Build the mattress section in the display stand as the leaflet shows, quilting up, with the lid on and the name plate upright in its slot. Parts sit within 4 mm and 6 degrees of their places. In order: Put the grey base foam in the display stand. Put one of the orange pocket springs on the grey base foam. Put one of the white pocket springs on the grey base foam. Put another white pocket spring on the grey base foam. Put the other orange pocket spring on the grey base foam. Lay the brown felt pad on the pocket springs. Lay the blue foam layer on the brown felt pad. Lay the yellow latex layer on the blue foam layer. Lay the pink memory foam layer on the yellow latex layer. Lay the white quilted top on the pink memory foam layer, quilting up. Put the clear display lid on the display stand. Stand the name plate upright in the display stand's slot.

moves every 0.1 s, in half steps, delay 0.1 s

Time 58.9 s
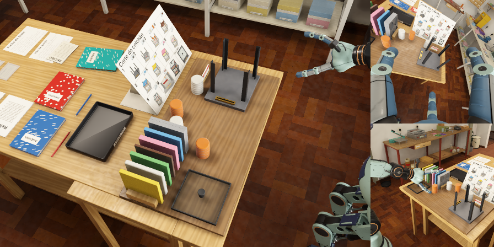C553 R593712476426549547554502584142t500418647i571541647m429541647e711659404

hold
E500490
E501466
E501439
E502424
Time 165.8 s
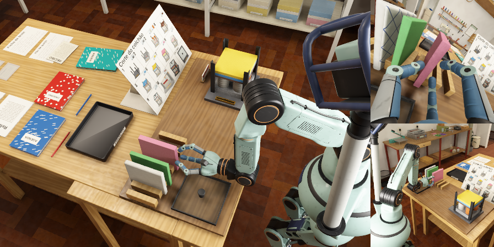C553 R480785429407509535535500594037t500474647i523513646m477513646e543693416

R490504505
R497502501
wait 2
Rt500506500i496498500m503498500
hold
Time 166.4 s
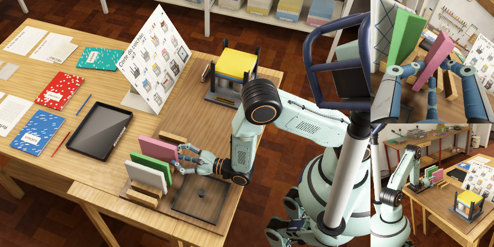C553 R477786431407509535535500594037t500474647i523513646m477513646e543694417

Ri496498500m503498500
Rt500501499i496497500m504498500
Ri496497500
Ri496497500m499500501
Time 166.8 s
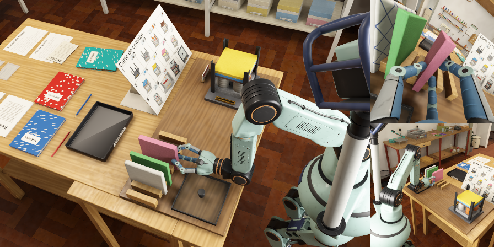C553 R477786431407509535535500594030t500478647i519512647m480512646e543694417

Ri495497500m498501500
Rt500503499i497498498m503498499
Rt500507498i494495496m508495497
Rt500508497i494495495m509495496
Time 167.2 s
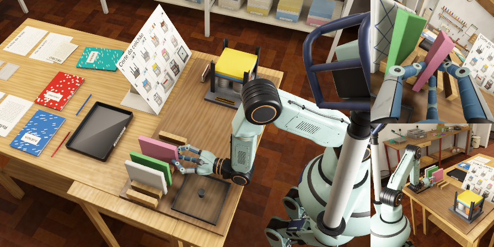C553 R477786431407509535535500594026t500478646i515510647m481511646e543694417

R500484500i495495497m507496497
R500458500i494495497
R505432509503500499500t500506498
R512418524509498495500
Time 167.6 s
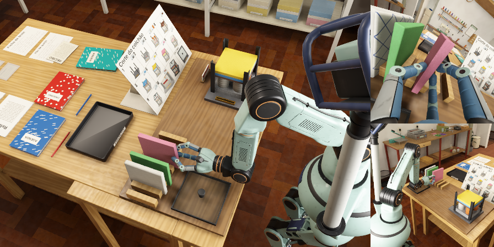C553 R476782431407509535535500594019t500479646i513509645m487509644e545690417

R520418547516496491500
R532434571525494491500i498495498m501497499
R538446584530494488500
R540452589534494485500
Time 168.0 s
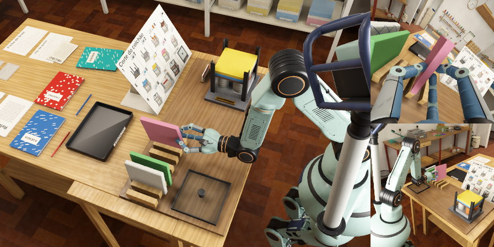C553 R482764443406510533532484594017t500480646i511509644m488508644e560675425

R540454589534494485500
R542454590534494485500i499495499
R541456587532494485500
R544456586532496485500
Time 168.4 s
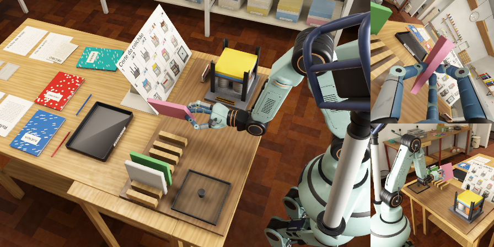C553 R491754462406513532524458587017t500480646i511509645m488508644e576666434

R548456581533496487500
R551454578533498487500
R557456574534498485500t500506498i498494498m500498500
R560460571534498485500
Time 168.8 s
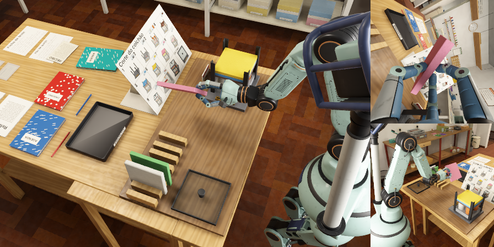C553 R502745480407515533516435575017t500480646i512508645m488508644e591659436

R565464569536500486500
R570466568536500486500
R573472565534500485500
R579476566532500485500
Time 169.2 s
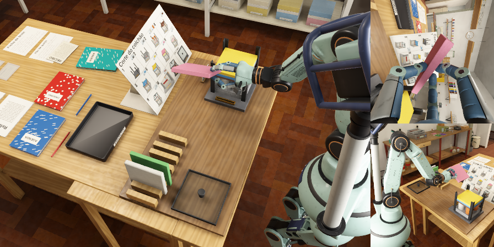C553 R517737495408516536507417555017t500480646i512508645m488508644e602656433

R580482564532502485500
R584486565532502485500t500507497m499497500
R582490565532500485500
R584494565531502482500
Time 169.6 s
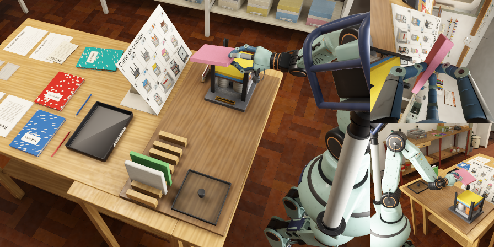C553 R535734509410518540496406533017t500480646i512508645m487508644e607655432

R582502565529502481500
R580514564528502483500
R562530550522502487500
R535542527511502494500
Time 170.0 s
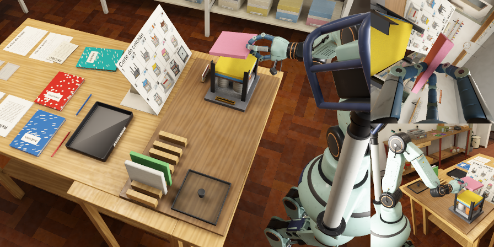C553 R552736523413520544484402512017t500480646i512508645m487508645e608656438

R512538509503502497500
R502522501
R500508500
hold
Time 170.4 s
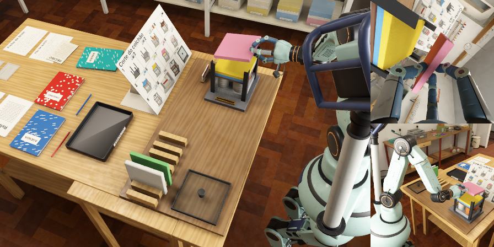C553 R555742525413520546482402509017t500480646i512508645m487508645e608658446

hold
hold
R497508501501498498500
R495518502502498494500
R495526502
